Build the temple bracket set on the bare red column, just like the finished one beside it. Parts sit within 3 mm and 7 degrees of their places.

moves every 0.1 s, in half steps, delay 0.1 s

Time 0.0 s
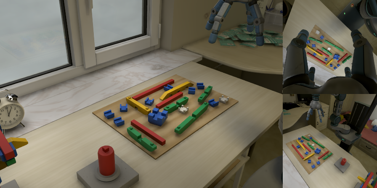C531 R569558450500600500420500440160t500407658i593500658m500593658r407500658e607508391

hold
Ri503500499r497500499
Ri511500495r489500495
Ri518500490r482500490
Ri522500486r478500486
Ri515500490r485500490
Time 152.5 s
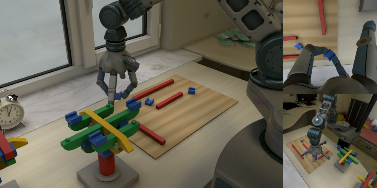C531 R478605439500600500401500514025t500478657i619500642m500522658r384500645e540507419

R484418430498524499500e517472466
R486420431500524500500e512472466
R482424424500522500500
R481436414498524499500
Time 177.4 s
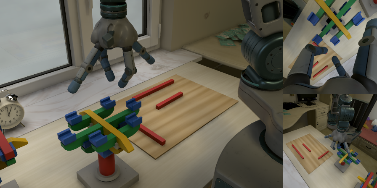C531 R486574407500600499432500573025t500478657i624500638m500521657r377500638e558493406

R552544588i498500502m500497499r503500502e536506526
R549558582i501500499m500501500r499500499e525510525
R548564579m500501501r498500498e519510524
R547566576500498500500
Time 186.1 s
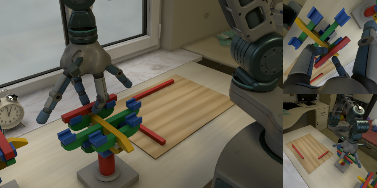C531 R469583385500600500432500573024t500478658i622500640m500522657r380500641e537499397

R507466513m500499500
R515452535r498500499
R526456565
R534474587
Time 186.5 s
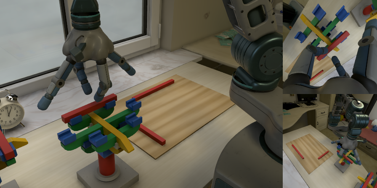C531 R471575390500600500431500573023t500479658i623500639m500521657r376500638e541497398

R537498598
R539520599e535504535
R536538595e529508534
R537548591e521508532
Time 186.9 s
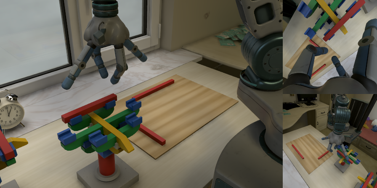C531 R479576411500600499431500573023t500479658i623500639m500521657r376500638e549496406

R535550590
R535552590
R535552590
R535550590
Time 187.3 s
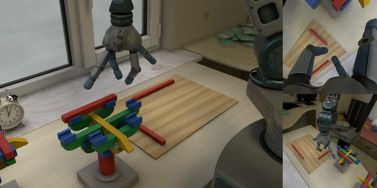C531 R488588432500600499431501573023t500479658i623500639m500521657r376500638e553498414

R535552590
R535552590
R535552590
R535550590502500501500
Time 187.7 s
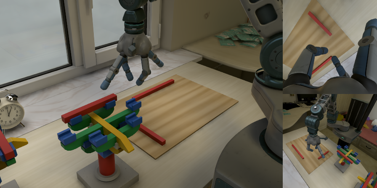C531 R496600452501600499431501573023t500479658i623500639m500521657r376500638e553502423

R535550590
R535552590e503538549
R533552589
R535552590
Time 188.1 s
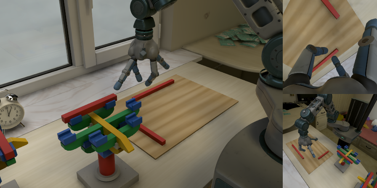C531 R503611471500600499431501573023t500479658i623500639m500521657r376500638e553510434

R536550588
R535550586
R531544576
R523540563
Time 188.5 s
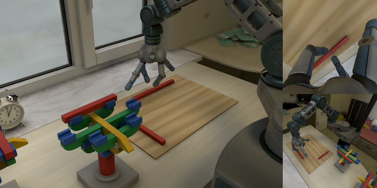C531 R511622489500600499431501573023t500479658i623500639m500521657r376500638e553519445

R514532542
R509526521
R503516506
hold
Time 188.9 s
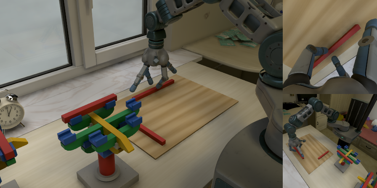C531 R513627495500600499431501573023t500479658i623500639m500521657r376500638e553523449

hold
hold
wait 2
R500506500
R497512501
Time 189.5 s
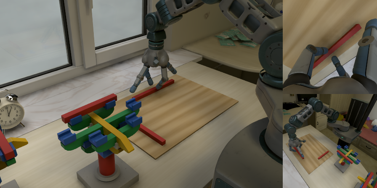C531 R513628495500600500431500573023t500479658i623500639m500521657r376500638e553524449

R497518501
R500520500t500505500m500496500
R501516498
R500510500t500505500m500495500
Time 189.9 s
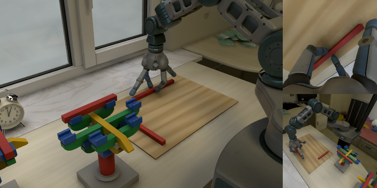C531 R513632495500600500431500573017t500483658i623500639m500518657r376500638e552526450

Rt500505500m500495500
R500502500t500501500m500499500
Rt500502498i499500501m500497498r501500501
Rt500502498i498500502r503500503
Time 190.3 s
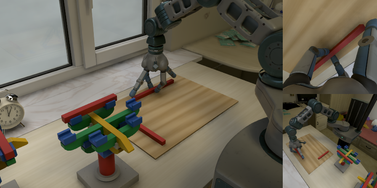C531 R513632495500600500431500573014t500485658i623500639m500517658r376500638e552526450

R500500500t500504499i497500503m500495498
R500488500r503500503
R499474497
R494456478
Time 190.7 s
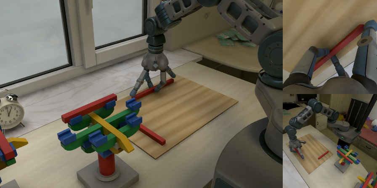C531 R513631495500600500431500573013t500485658i621500641m500517658r379500641e552526450

R487444454
R481440430500498500500e512454454
R477442417
R475444413
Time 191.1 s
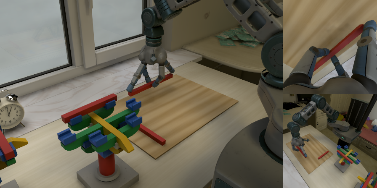C531 R509618482500600500431500572013t500485658i620500641m500517658r380500642e554515440

R473444412
R474444410
R476442411
R476444411
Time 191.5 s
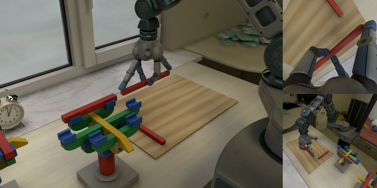C531 R503605463500600501431499572013t500485658i620500641m500517658r380500642e556505428

R473444412498500499500
R475444413
R473444412
R474444410
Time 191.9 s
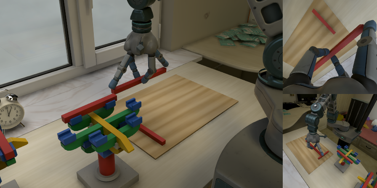C531 R498593444500600500431500573013t500485658i620500641m500517658r380500642e558498418

R474444410
R475444413
R475444413
R475444413
